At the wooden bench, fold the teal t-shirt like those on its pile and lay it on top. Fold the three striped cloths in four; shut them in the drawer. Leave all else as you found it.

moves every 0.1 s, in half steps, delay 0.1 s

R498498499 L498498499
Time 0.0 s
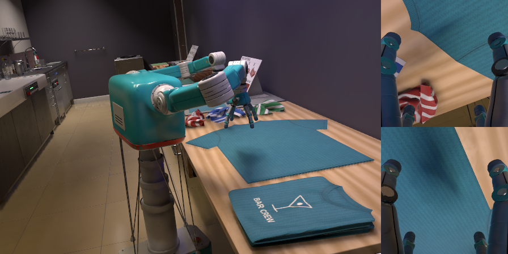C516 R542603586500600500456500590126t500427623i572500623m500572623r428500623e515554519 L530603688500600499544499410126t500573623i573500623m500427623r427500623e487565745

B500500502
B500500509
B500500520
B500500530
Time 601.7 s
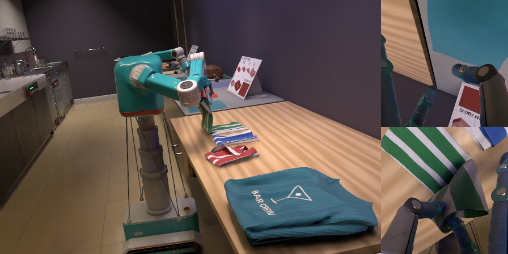C516 R511599686510599502403511478000t500494620i584500618m500507621r425500622e490575619 L500593835548583472429556543030t500522623i592500612m500478623r404500609e416556892

hold
hold
hold
R506498501500500504500
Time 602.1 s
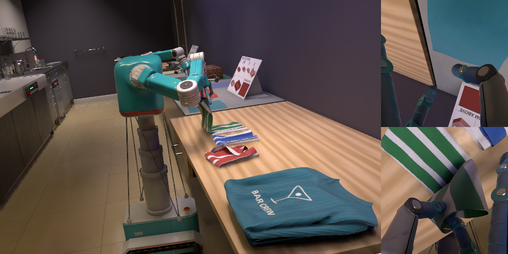C516 R511599686510599502403511478000t500494620i584500618m500507621r425500622e490575619 L500593835548583472429556543030t500522623i592500612m500478623r404500609e416556892

R516500504498500508500e511486506
R524502506498500512500e514476507
R531502505496500516500e519472512
R533506506495500518500e521474516
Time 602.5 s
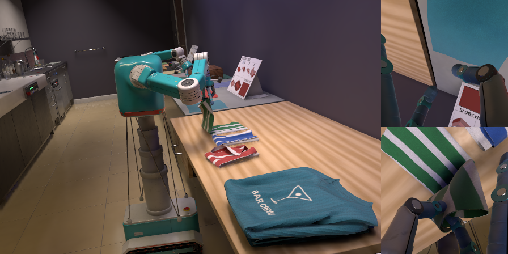C516 R514600687505600501403505478000t500494620i584500618m500507621r425500622e492572621 L500593835548583472429556543030t500522623i592500612m500478623r404500609e416556892

R535508507497500519500e523478521
R535510507497500519500e520480517
R533512506497500519500m500467468e522480523
R533512506497500519500e523480526
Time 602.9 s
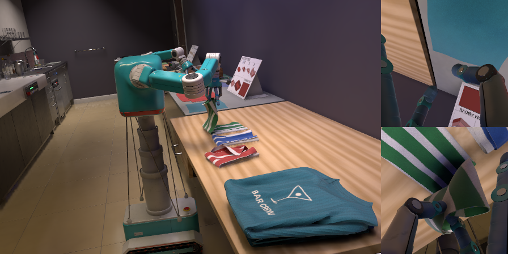C516 R521602688490599498403490478000t500494620i584500618m500508621r425500622e497567625 L500593835548583472429556543030t500522623i592500612m500478623r404500609e416556892

R535512507497502519500e524482528
R535514507496502516500e524484531
R533516506497500514500e523486533
R533520506498500512500e522484532
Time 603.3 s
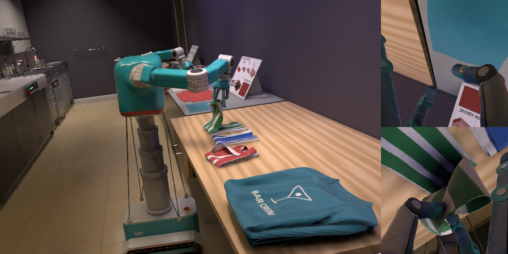C516 R529605690476597495405475479000t500495619i584500618m500508621r425500622e502563631 L500593835548583472429556543030t500522623i592500612m500478623r404500609e416556892

R533522506497500510500e520484531
R533524506498500508500e521488534
R530524507498500508500e520490535
R528526506498500508500e519496537
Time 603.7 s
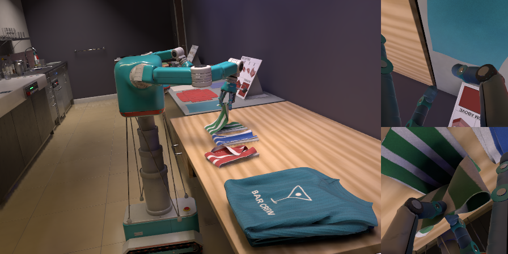C516 R536610691467594493408467480000t500495619i584500618m500508621r425500622e507560638 L500593835548583472429556543030t500522623i592500612m500478623r404500609e416557892

R528528506498500508500e518508539
R528530506498500508500e517516541
R527532505498500508500
R525530504498500508500
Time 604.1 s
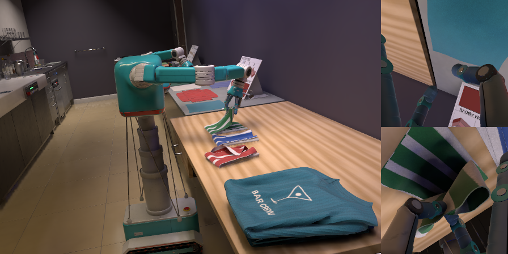C516 R542616692462592492410461480000t500495619i584500618m500508621r425500622e511561647 L500593835548583472429556543030t500522623i592500612m500478623r404500609e416556892

R525532504499500506500
R524532506499500506500
R522534505499500506500
R519532503497498505500
